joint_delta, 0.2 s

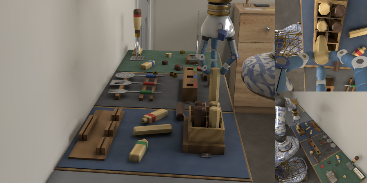R joints -32 21 20 111 -11 51 83, 337 302 198, 0 -4 -100, 90 -43 2, 28, tips 0 -23 146, 21 12 146, -16 9 145. Torso joints 576. Base. Camera 411 1467 512, 11 -94 -32, -99 -12 0

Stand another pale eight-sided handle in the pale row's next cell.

R513497504517513469484486t500503499i497496499m499501500 B500500500
